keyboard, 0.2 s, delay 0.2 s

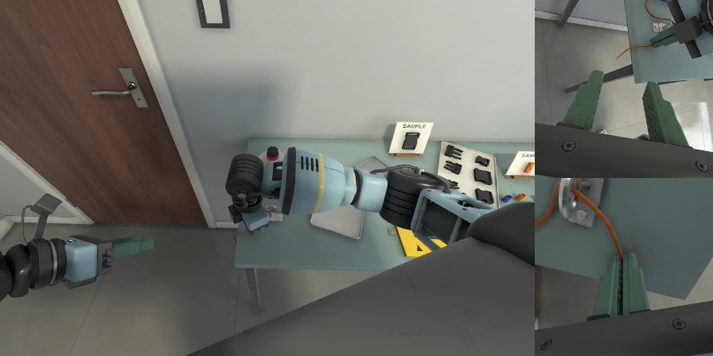R -43 564 298, 0 100 1, 47 1 -88, 2. L -246 429 194, 54 66 52, 84 -43 -33, 40. Base. Head -20 50. Camera 1324, 0 77 64, 100 0 0

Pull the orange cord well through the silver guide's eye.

R> d16 s10 q15 x2
